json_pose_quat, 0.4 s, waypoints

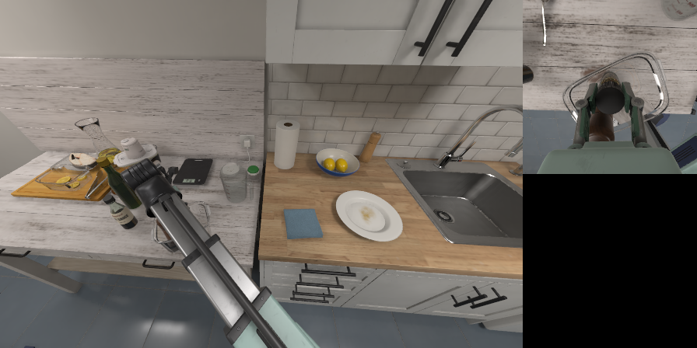R 96 709 83, 19 18 -97, 68 -74 0, 39. Base. Camera 16 227 600, 55 51 -66, 68 -73 0
{"arm": {"position": [0.096, 0.709, 0.083], "rotation": [0.048, -0.924, -0.360, -0.123], "gripper": 0.039}, "base": [0.000, 0.000, 0.000]}

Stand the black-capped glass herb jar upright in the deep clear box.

{"arm": {"position": [0.096, 0.709, 0.074], "gripper": 0.000}}
